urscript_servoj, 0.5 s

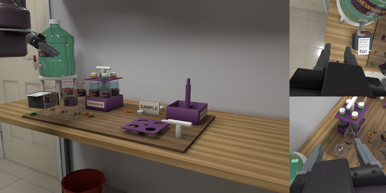R joints -39 51 27 52 126 -78 -47, 542 -38 293, 32 -75 -58, -92 -38 -1, 80. L joints 13 38 1 92 22 32 -48, 588 262 343, 35 -12 -93, -30 -95 1, 36. Torso joints 832. Base. Camera -560 -764 315, 96 21 -20, 22 -98 0
servoj([-0.6760, 0.8940, 0.4731, 0.9105, 2.2016, -1.3625, -0.8250]) # right
rq_move(38) # right
servoj([0.2300, 0.6568, 0.0232, 1.6051, 0.3849, 0.5560, -0.8300]) # left
rq_move(158) # left
set_torso([0.832])
set_base([0.000, 0.000, 0.0000])

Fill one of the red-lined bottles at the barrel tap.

servoj([-0.6788, 0.9062, 0.4658, 0.8999, 2.2026, -1.3682, -0.8295]) # right
servoj([0.2355, 0.6640, 0.0226, 1.5979, 0.3875, 0.5588, -0.8358]) # left
set_base([0.004, 0.009, 0.0163])
